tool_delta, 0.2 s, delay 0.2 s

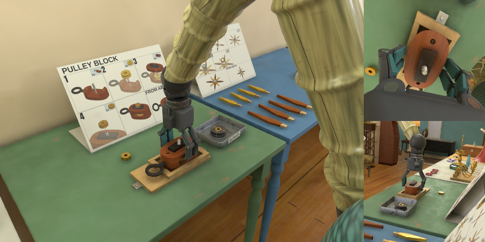R -14 510 719, 1 100 0, 76 -1 -65, 89. Camera 569, -1 50 87, 100 1 0

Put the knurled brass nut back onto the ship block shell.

R499498484500500500501
